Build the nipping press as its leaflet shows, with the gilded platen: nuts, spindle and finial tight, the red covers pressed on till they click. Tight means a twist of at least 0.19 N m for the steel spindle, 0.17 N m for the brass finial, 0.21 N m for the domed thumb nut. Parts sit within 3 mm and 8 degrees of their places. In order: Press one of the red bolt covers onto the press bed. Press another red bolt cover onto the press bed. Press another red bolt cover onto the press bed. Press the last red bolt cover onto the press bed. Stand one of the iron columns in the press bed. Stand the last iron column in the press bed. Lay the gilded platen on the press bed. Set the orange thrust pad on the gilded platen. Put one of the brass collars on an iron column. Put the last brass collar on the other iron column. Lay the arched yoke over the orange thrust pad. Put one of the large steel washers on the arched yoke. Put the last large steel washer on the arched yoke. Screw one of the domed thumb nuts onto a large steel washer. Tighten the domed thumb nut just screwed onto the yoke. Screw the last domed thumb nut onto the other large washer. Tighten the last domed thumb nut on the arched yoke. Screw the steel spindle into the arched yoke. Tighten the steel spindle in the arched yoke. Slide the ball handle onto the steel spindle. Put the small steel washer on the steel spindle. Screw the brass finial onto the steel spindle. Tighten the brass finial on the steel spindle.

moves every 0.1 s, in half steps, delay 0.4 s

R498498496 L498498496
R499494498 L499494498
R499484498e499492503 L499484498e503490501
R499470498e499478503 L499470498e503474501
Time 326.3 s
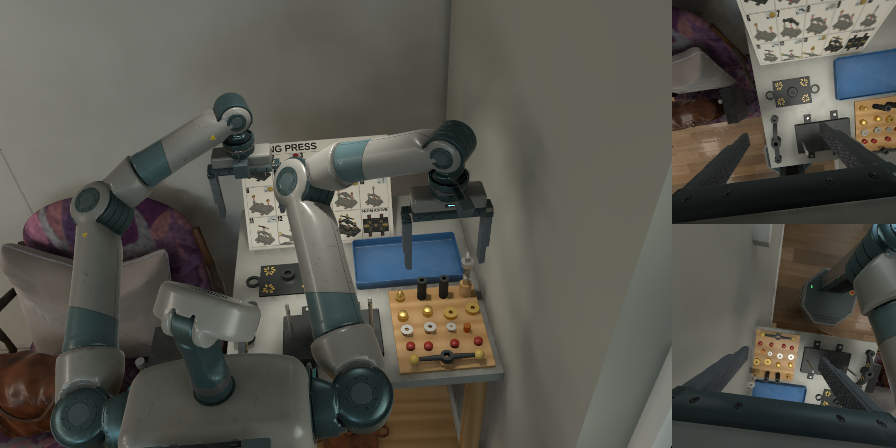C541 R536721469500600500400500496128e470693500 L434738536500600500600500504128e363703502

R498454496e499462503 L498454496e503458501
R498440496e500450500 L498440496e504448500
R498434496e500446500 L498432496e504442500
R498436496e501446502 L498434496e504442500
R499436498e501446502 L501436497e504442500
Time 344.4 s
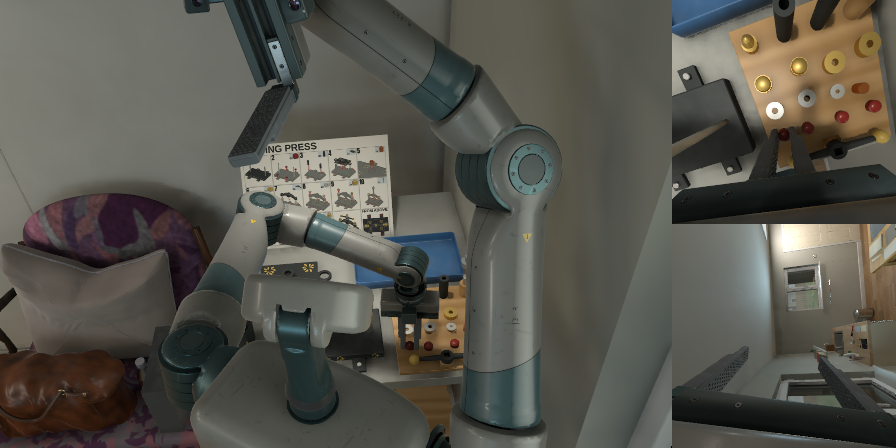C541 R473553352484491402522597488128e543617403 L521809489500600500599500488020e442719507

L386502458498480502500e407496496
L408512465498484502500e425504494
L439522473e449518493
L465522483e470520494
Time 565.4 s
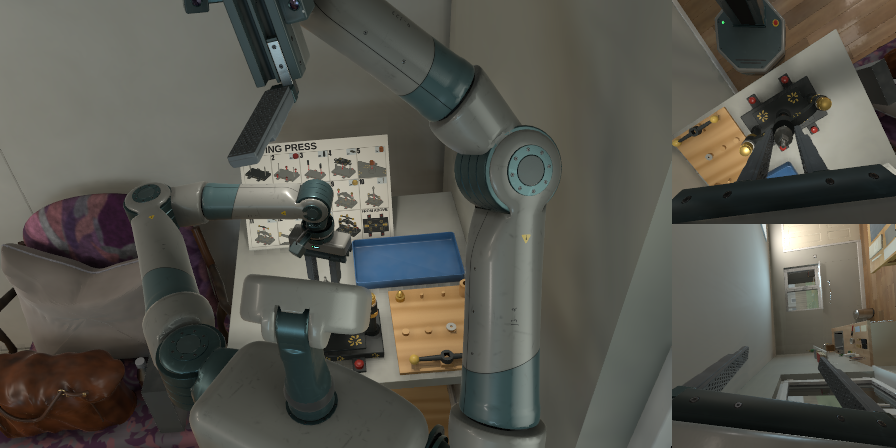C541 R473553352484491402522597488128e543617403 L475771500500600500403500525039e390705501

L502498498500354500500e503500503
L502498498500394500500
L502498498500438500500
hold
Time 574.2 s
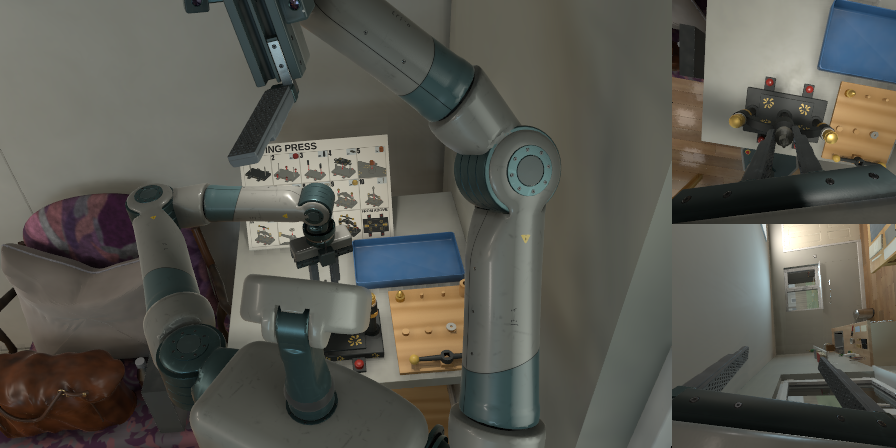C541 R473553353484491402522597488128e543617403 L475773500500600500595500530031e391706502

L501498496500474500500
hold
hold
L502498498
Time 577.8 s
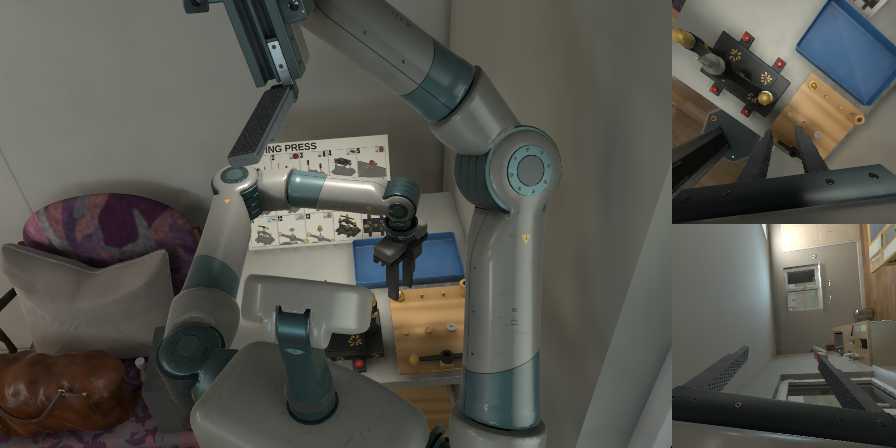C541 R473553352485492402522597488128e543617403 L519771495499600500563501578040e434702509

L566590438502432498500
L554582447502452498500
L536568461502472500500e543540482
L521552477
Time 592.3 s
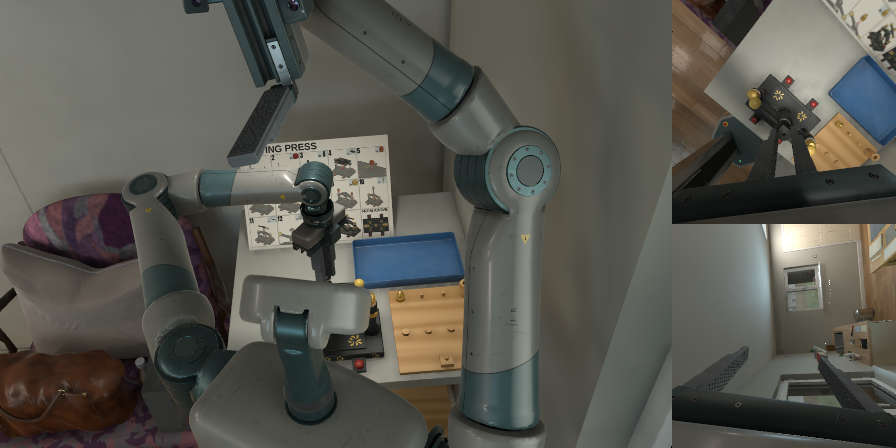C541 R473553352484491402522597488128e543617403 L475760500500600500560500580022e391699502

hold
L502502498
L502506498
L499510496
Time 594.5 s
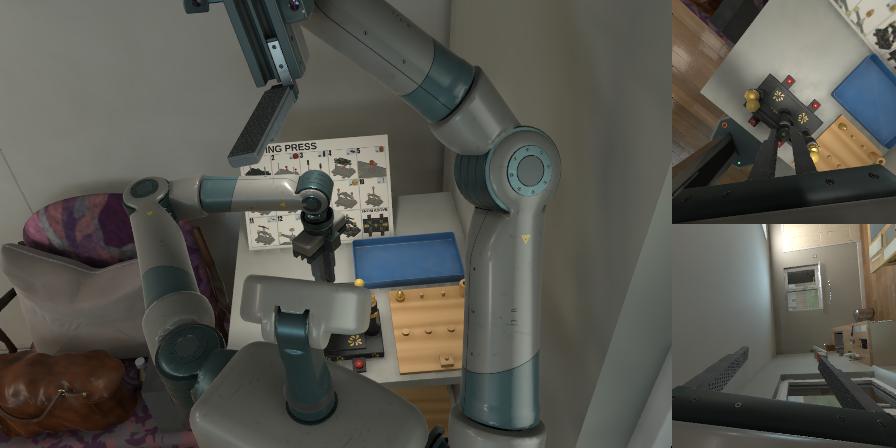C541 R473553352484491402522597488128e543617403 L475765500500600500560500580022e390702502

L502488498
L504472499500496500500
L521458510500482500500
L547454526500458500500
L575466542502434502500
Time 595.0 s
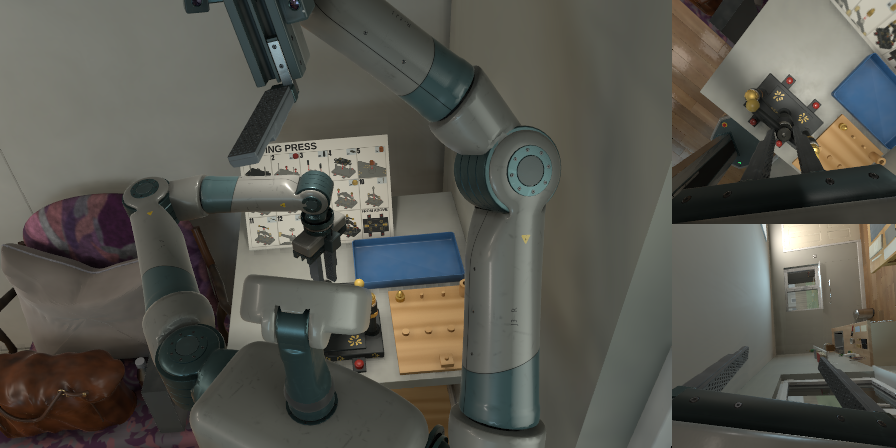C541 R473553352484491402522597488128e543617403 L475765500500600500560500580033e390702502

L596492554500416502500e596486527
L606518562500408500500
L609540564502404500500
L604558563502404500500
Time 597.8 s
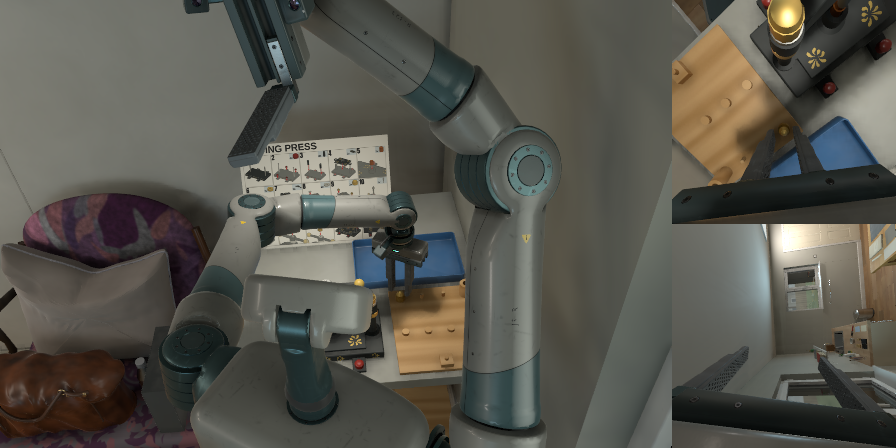C541 R473553352484491402522597488128e543617403 L519804528499600500411499546033e438720507

L500508498
hold
hold
hold
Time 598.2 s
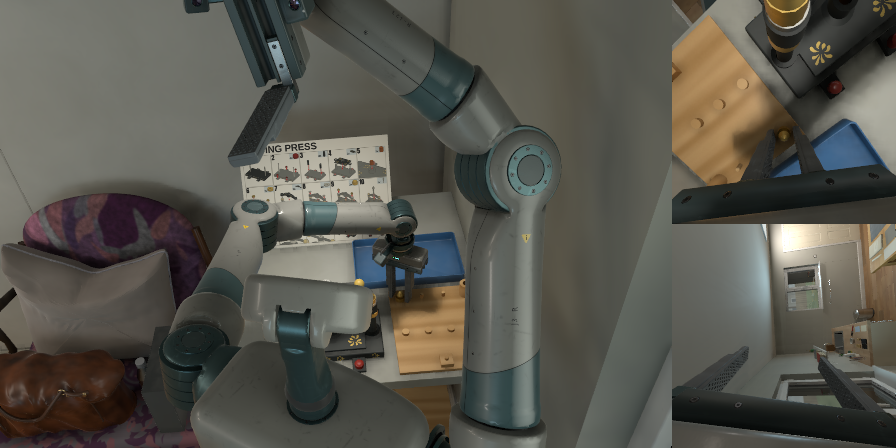C541 R473553352484491402522597488128e543617403 L519810528499600500411500546033e439724507

hold
hold
L502496498
hold
hold
L500496498500500500467
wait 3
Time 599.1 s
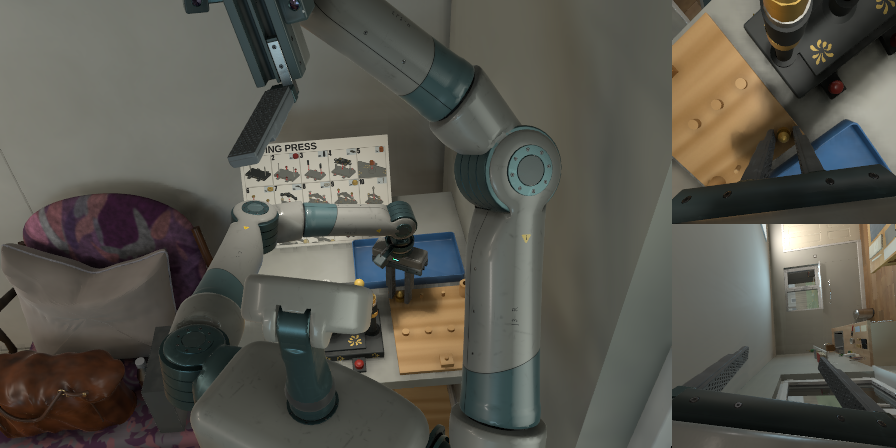C541 R473553352484491402522597488128e543617403 L519811528500600500411500546033e439724507

L501486496500498500500
L499468496500494500500
L494438493500480500500
L487410489500458500500
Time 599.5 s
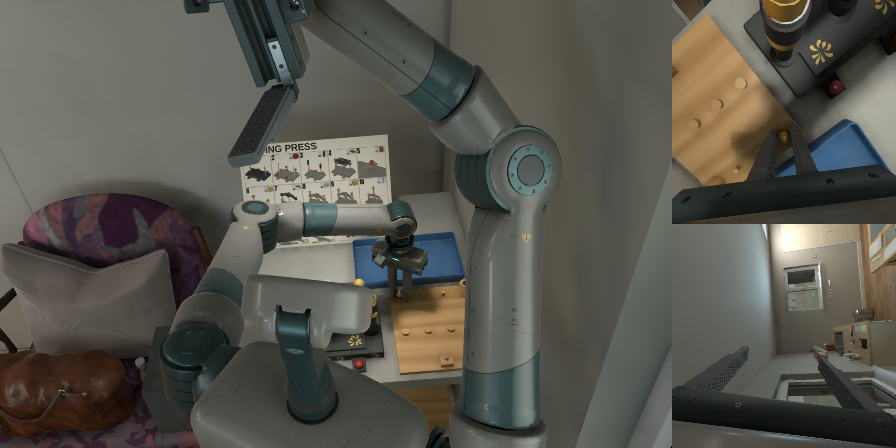C541 R473553352484491402522597488128e543617403 L519811528500600500411500546023e439724507

L475390481500438500500
L461378472500424500500
L449378464500418500500
L437380457498414500500
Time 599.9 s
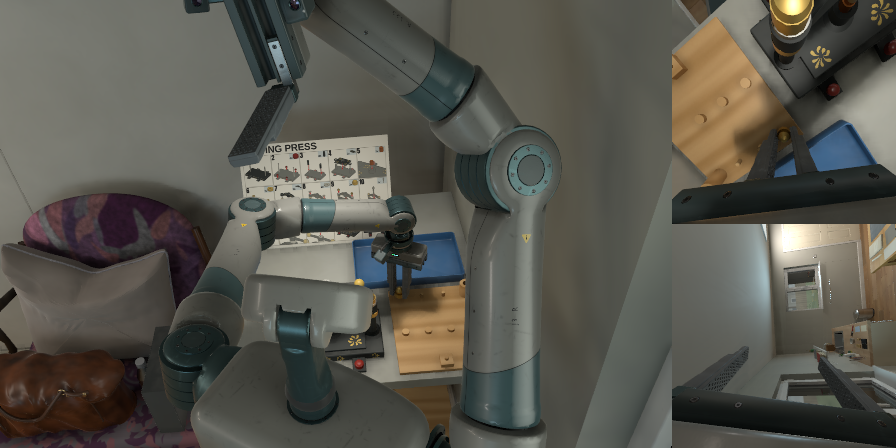C541 R473553353484491402522597488128e543617403 L518806528500600500409500541023e438722507

L427386451498412500500
L420392446498412500500e420444498
L413398444498412500500
L409404441498412500500
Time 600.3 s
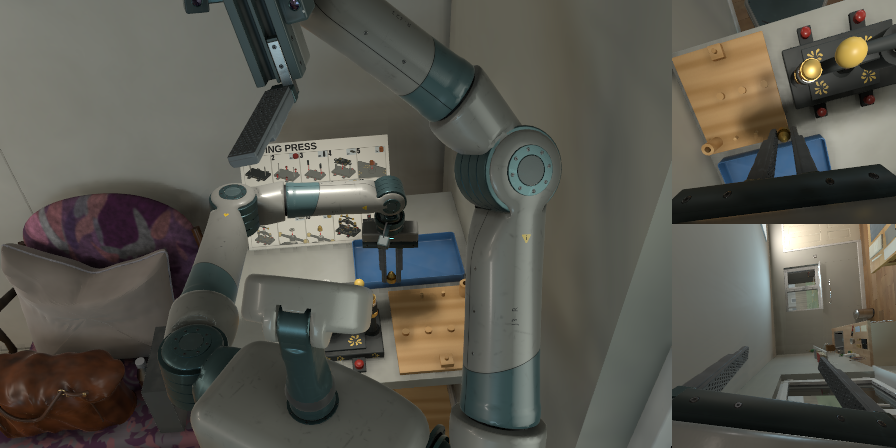C541 R473553352484491402522597488128e543617403 L512787524500600501400500501023e430714508

L403414436498412502500
L399422433497412503500
L399436433498420502500
L403454434498434500500
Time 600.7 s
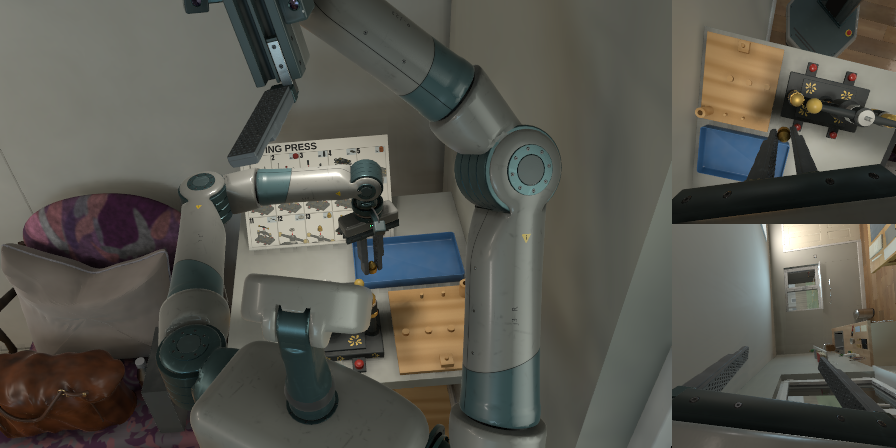C541 R473553352484491402522597488128e543617403 L500770516501600501411501454023e417705508

L420478444498454500500
L444502461498472500500
L468512476
L487512487
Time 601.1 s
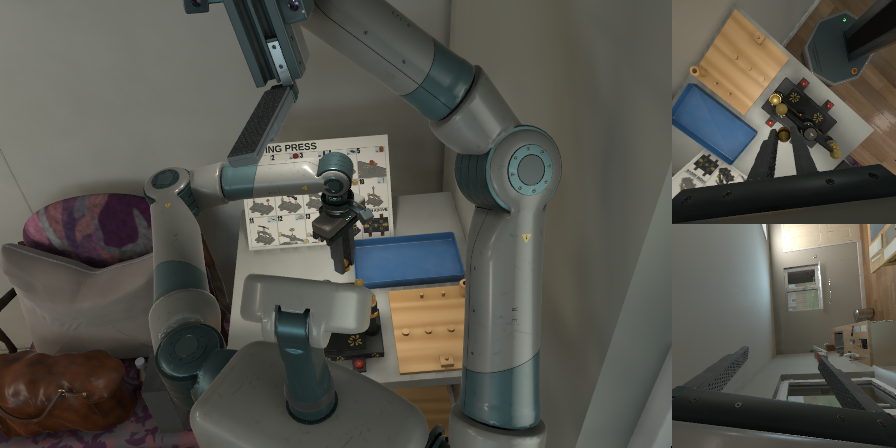C541 R473553352484491402522597488128e543617403 L484758507501600501441501419023e401699505

hold
hold
hold
hold
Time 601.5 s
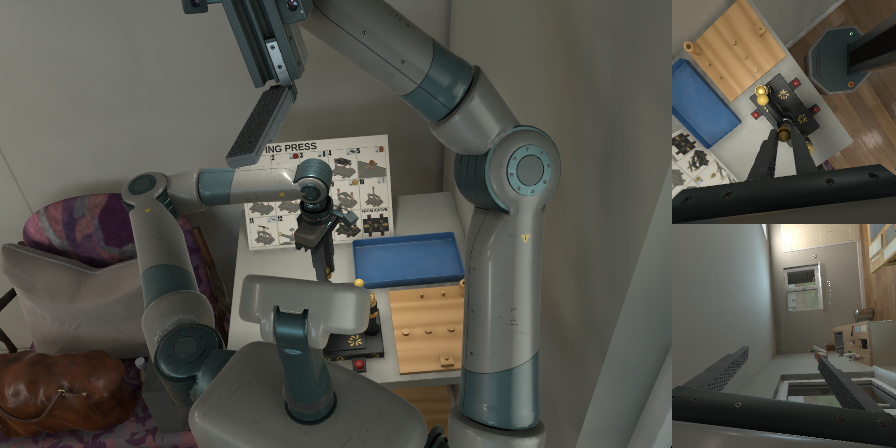C541 R473553352484491402522597488128e543617403 L475758501501600501454501411023e391699502

hold
L501500496498496502500
L502504498498490502500
L502510498
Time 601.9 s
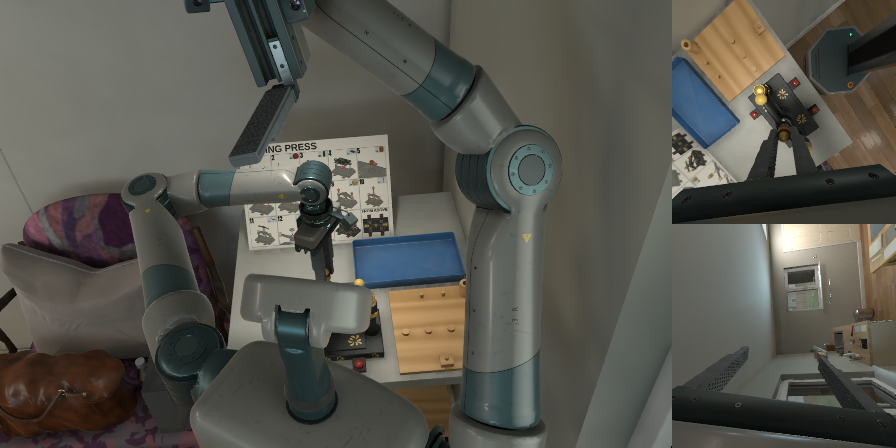C541 R473553352484491402522597488128e543617403 L475759500500600500455500411023e390699501

L500512498
L499514496e496502499
L499512496
L501510496
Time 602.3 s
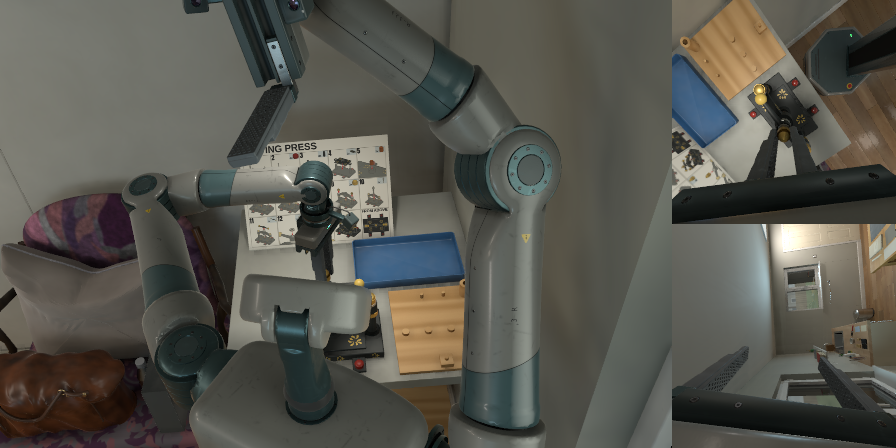C541 R473553352484491402522597488128e543617403 L475760500500600500457499410023e391699502

L502506498
L502504498
hold
hold
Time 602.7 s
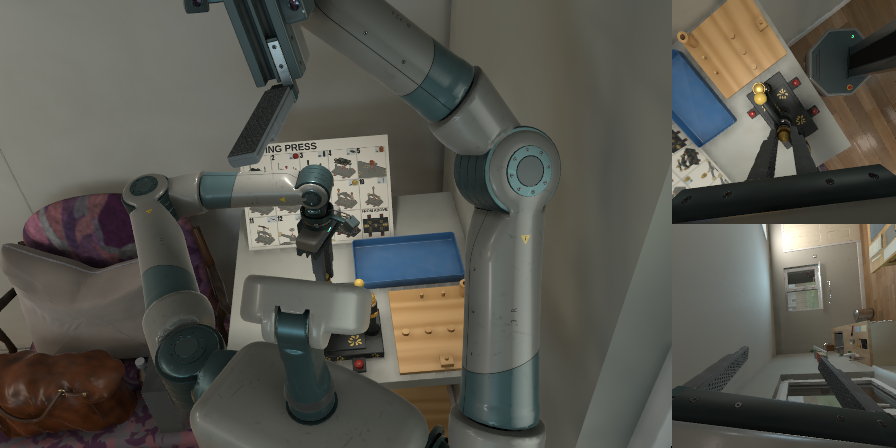C541 R473553352484492402522597488128e543617403 L475762500500600499459499409023e391700502

hold
L501502496500520500500
L501502496500548500500
L502502498500586500500
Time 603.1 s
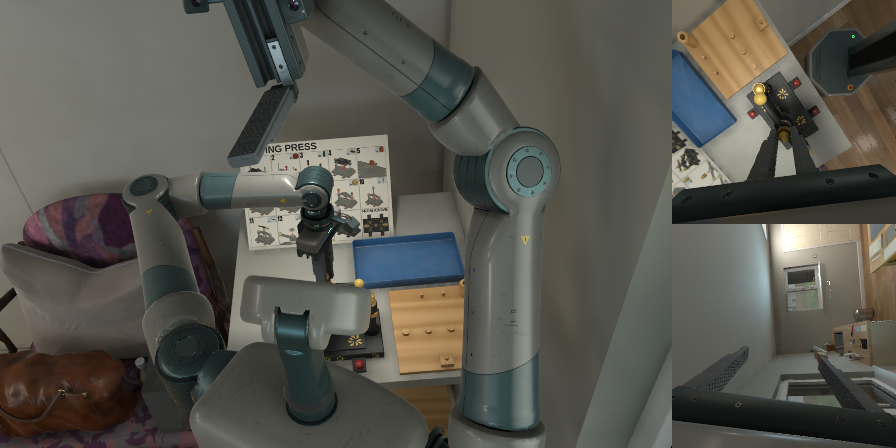C541 R473553352484492402522597488128e543617403 L475763500500600500459500409023e391700502

L502502498500616500500
L502502498500638500500e498506500
L502502498500648500500
L502502498500652500500
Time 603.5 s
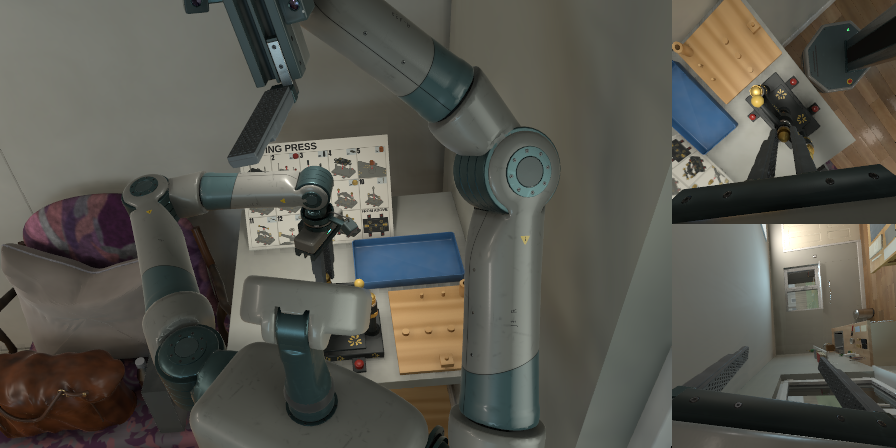C541 R473553352484491402522597488128e543617403 L475763500500600500446500416022e391700502

L501502496500652500500
L499502496500654500500e496504499
L499502496500654500500
L499502496500654500500
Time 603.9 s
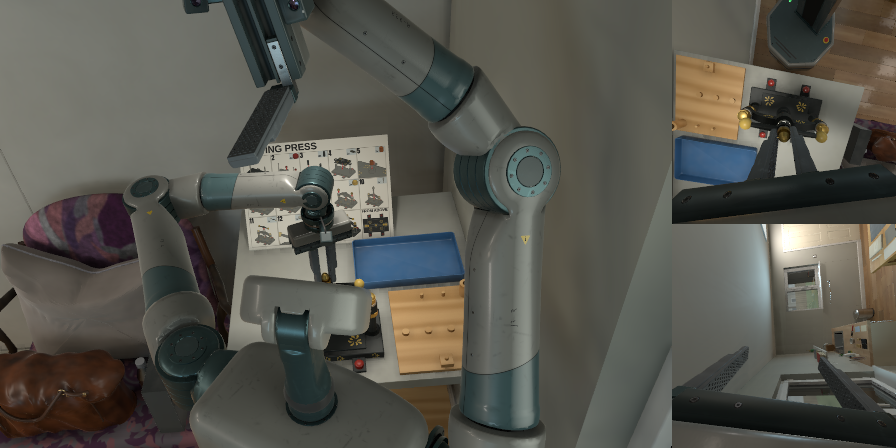C541 R473553352484491402522597488128e543617403 L475763500499600500404499473022e391701502

L500502498500654500500
L502502498500654500500e500504500
L502502498500654500500
L502502498500654500500
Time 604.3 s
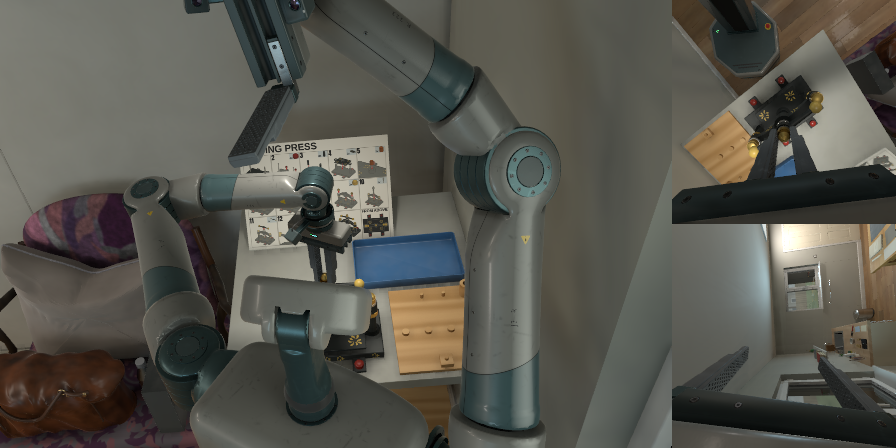C541 R473553352484491402522597488128e543617403 L475763500500600500415500553022e391701502

L500502498500654500500
L500502498500654500500e496506499
L500502498500652500500
L500502498500652500500
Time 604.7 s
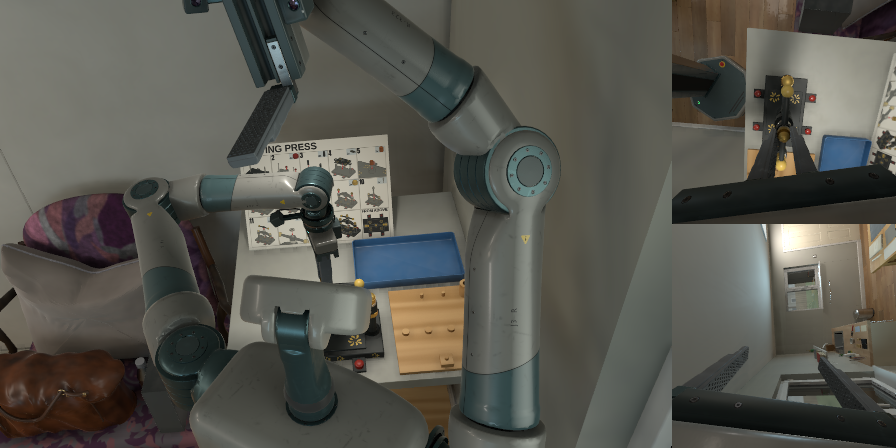C541 R473553352484491402522597488128e543617403 L475763500500600500483500599022e391702502

L500502498500654500500
L500502498500654500500e500508500
L500502498500654500500
L502502498500654500500
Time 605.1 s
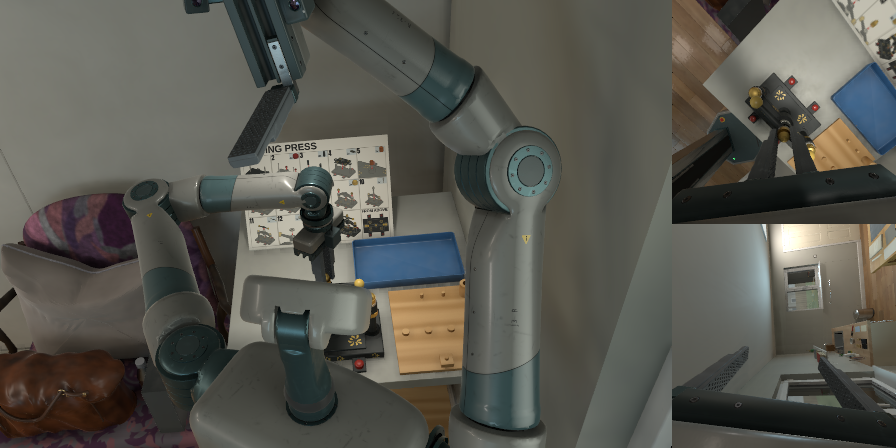C541 R473553352484491402522597488128e543617403 L475763500500600500562500579022e391703502

L502502498500654500500e502502500
L502502498500654500500
L502502498500654500500
L502504498500654500500
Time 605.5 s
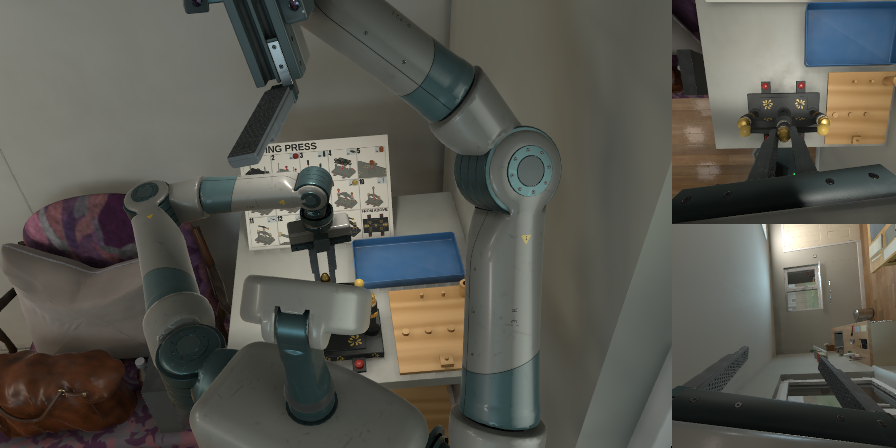C541 R473553352484492402522597488128e543617403 L475763500500600500600500497022e391704502

L502504498500646500500e500504502
L502502498500606500500
L502502498500562500500
hold
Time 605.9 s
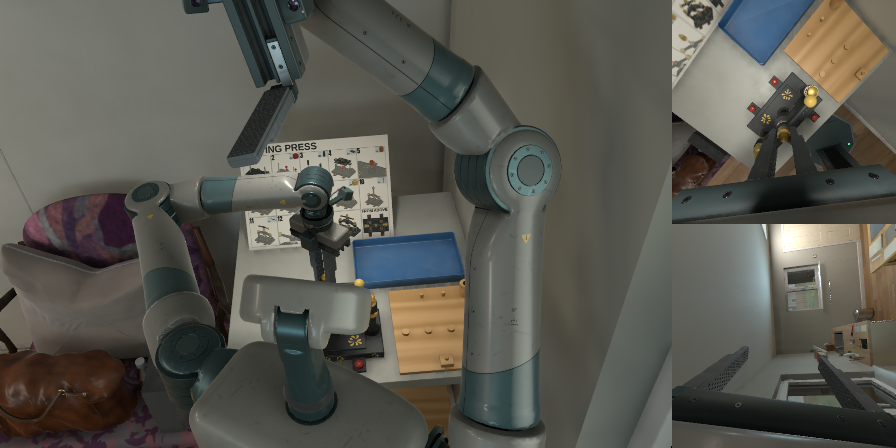C541 R473553352484491402522597488128e543617403 L475763500500600499572500431022e391704502

hold
hold
hold
L502498498500500500500
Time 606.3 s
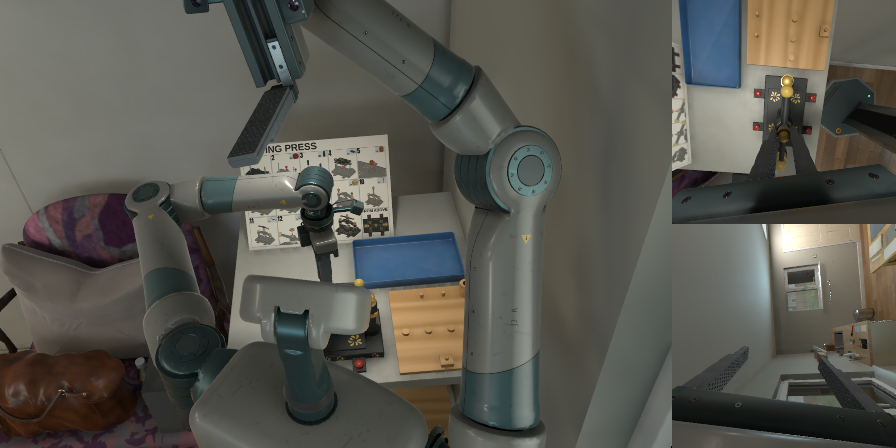C541 R473553352484491402522597488128e543617403 L475763500500600499525500403022e391704502

hold
hold
hold
hold
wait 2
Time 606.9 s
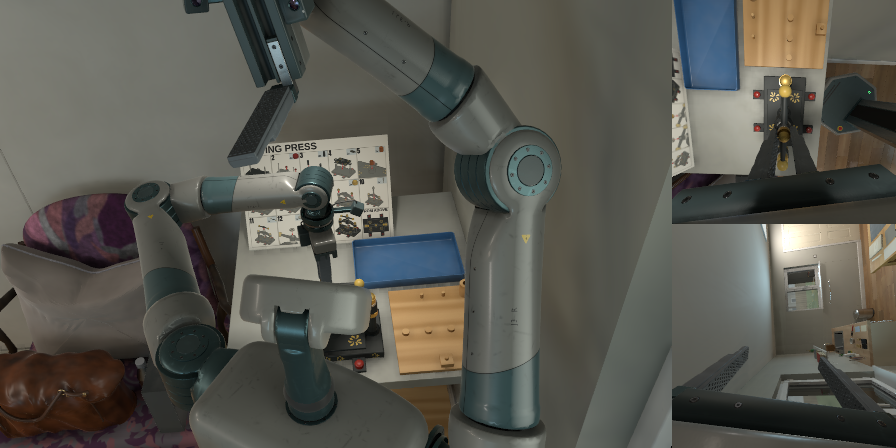C541 R473553352484491402522597488128e543617403 L475763500500600499523500403022e391704502

hold
L502498498500496500510
L502500498500478500500
L501502496500454500500
L501502496500416500500
L499500496500384500500
L499498496500362500500e500498502
L500498498500354500500
L502498498500350502500
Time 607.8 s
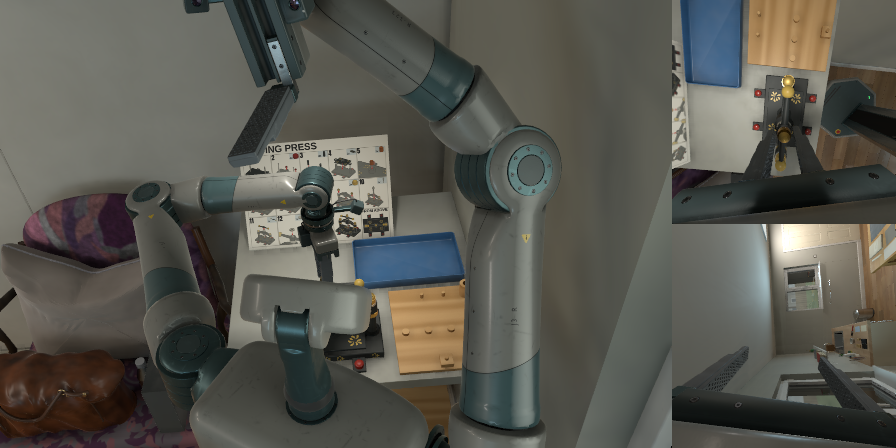C541 R473553353484491402522597488128e543617403 L475763500500600499537499407032e391705502

L502498498500348502500e502496500
L501498496500348500500
L501496496500348500500
L499496496500348500500e498494498
